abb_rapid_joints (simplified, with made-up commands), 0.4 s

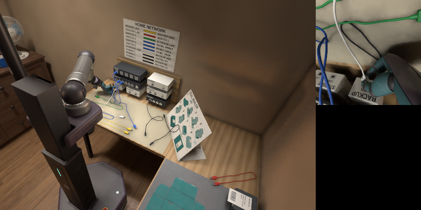R joints -33 87 11 57 -79 63 -44, 621 192 55, 69 -73 -3, -4 1 -100, 0, tips 17 37 124, 16 57 125, 7 45 63, -10 43 56, -22 42 51. Torso joints 782. Base. Camera -411 -650 997, 71 29 -64, 45 -89 9
MoveAbsJ [-32.8,87.0,11.5,57.2,-79.1,63.3,-43.6], v10, fine, tool0;
g_MoveTo 0.0;
Set_thumb [17.2,36.5,123.8];
Set_index [16.1,56.5,124.8];
Set_middle [6.7,45.1,63.0];
Set_ring [-9.9,43.1,55.7];
Set_little [-21.8,41.7,51.1];
Set_torso [781.7];
Set_base [0.0,0.0,0.0];

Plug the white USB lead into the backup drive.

MoveAbsJ [-32.0,86.5,12.0,56.8,-78.0,62.9,-46.9], v20, fine, tool0;
Set_thumb [18.0,68.4,107.8];
Set_index [23.0,24.7,107.0];
Set_middle [6.6,44.9,63.9];
Set_ring [-10.1,42.9,55.7];
Set_little [-21.3,41.5,51.5];
